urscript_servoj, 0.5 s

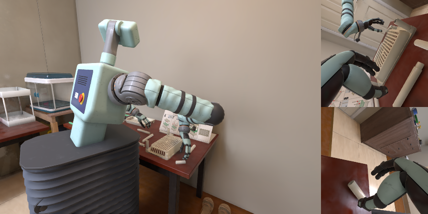R joints 72 53 -78 103 137 -137 -125, 396 -229 668, -22 13 -97, -50 -86 0, 55, tips 13 6 104, 20 73 105, 5 73 105. L joints 32 72 -49 128 61 -23 -17, 418 144 705, 37 -22 -90, -16 94 -29, 34, tips 13 -16 104, 20 -63 106, 5 -63 106. Torso joints 132. Base. Camera -182 -720 1109, 63 74 -24, 77 -64 2
servoj([1.2584, 0.9172, -1.3698, 1.7924, 2.3959, -2.3850, -2.1747]) # right
rq_move(82) # right
set_thumb([0.013, 0.006, 0.104]) # right
set_index([0.020, 0.073, 0.105]) # right
set_middle([0.005, 0.073, 0.105]) # right
servoj([0.5618, 1.2530, -0.8572, 2.2340, 1.0658, -0.3985, -0.3017]) # left
rq_move(148) # left
set_thumb([0.013, -0.016, 0.104]) # left
set_index([0.020, -0.063, 0.106]) # left
set_middle([0.005, -0.063, 0.106]) # left
set_torso([0.132])
set_base([0.000, 0.000, 0.0000])

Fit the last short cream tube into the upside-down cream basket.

servoj([1.1907, 0.8684, -1.3428, 1.7006, 2.3172, -2.3619, -2.2188]) # right
rq_move(131) # right
set_thumb([0.013, 0.014, 0.104]) # right
set_index([0.020, 0.064, 0.105]) # right
set_middle([0.005, 0.065, 0.105]) # right
set_thumb([0.012, -0.015, 0.104]) # left
set_base([0.000, 0.000, -0.0002])
